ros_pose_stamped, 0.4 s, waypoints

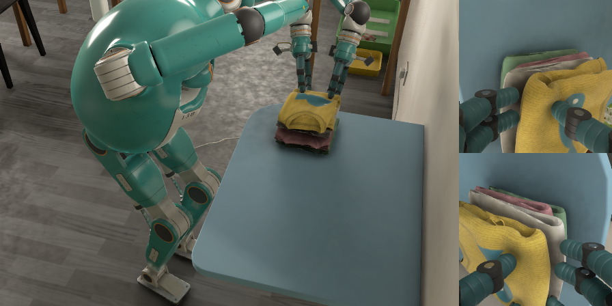R 396 175 83, 37 -55 -75, -16 76 -63, 37, tips 0 -26 145, 12 30 147, -12 25 147. L 479 187 85, 3 -63 -77, 15 -76 63, 28, tips 0 23 144, 12 -23 146, -12 -22 146. Base. Camera 850 -1050 976, -37 65 -66, 87 49 0
right_pose: {position: {x: 0.3960, y: 0.1753, z: 0.0827}, orientation: {x: -0.136, y: 0.927, z: -0.316, w: 0.151}}
right_gripper: {position: 0.0366}
right_thumb: {thumb_x: 0.0000, thumb_y: -0.0261, thumb_z: 0.1452}
right_index: {index_x: 0.0115, index_y: 0.0302, index_z: 0.1467}
right_middle: {middle_x: -0.0115, middle_y: 0.0250, middle_z: 0.1467}
left_pose: {position: {x: 0.4793, y: 0.1867, z: 0.0850}, orientation: {x: 0.939, y: 0.074, z: -0.009, w: 0.337}}
left_gripper: {position: 0.0285}
left_thumb: {thumb_x: 0.0000, thumb_y: 0.0231, thumb_z: 0.1444}
left_index: {index_x: 0.0115, index_y: -0.0230, index_z: 0.1461}
left_middle: {middle_x: -0.0115, middle_y: -0.0221, middle_z: 0.1459}
base: {forward: 0.0000, left: 0.0000, turn_left: 0.000}

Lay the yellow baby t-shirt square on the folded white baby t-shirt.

right_pose: {position: {x: 0.3935, y: 0.1918, z: 0.0834}, orientation: {x: -0.131, y: 0.940, z: -0.275, w: 0.150}}
right_gripper: {position: 0.0348}
right_thumb: {thumb_x: 0.0000, thumb_y: -0.0263, thumb_z: 0.1452}
right_index: {index_x: 0.0115, index_y: 0.0257, index_z: 0.1469}
right_middle: {middle_x: -0.0115, middle_y: 0.0249, middle_z: 0.1466}
left_pose: {position: {x: 0.4763, y: 0.2039, z: 0.0859}, orientation: {x: 0.952, y: 0.076, z: -0.012, w: 0.296}}
left_gripper: {position: 0.0339}
left_thumb: {thumb_x: 0.0000, thumb_y: 0.0259, thumb_z: 0.1460}
left_index: {index_x: 0.0115, index_y: -0.0248, index_z: 0.1469}
left_middle: {middle_x: -0.0115, middle_y: -0.0253, middle_z: 0.1466}
base: {forward: 0.0000, left: 0.0001, turn_left: 0.000}
